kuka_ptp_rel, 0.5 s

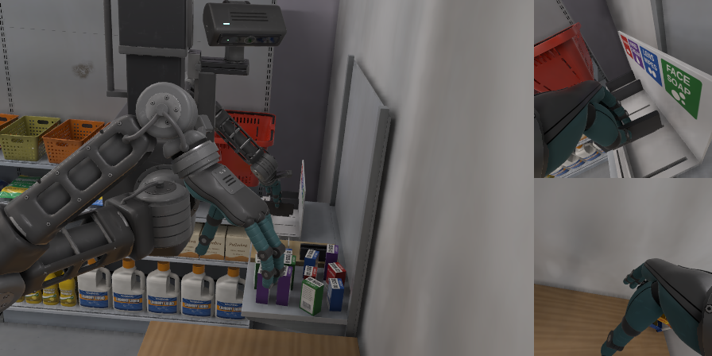R joints 93 136 -36 133 110 -99 32, 174 -491 565, 1 0 -100, 87 -49 1, 96, tips 15 -12 123, 21 106 124, 4 106 125, -13 107 122. L joints 39 101 -81 111 31 -55 134, 347 652 116, 20 2 -98, -10 -99 -5, 4, tips 15 -37 124, 23 -56 125, 6 -56 125, -10 -43 56. Torso joints 474. Base. Camera 152 -1132 953, 8 92 -38, 100 -6 7

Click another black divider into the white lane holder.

R: PTP_REL {A1 -0.08, A2 -0.04, A3 0.14, A4 -0.14, A5 0.03, A6 -0.10, A7 -0.07}
L: PTP_REL {A1 -1.06, A2 -6.70, A3 1.21, A4 -19.69, A5 5.09, A6 10.47, A7 -9.73}
L: GRIP(0.0)
L: SET_middle({middle_x -0.3, middle_y -1.0, middle_z 0.5})
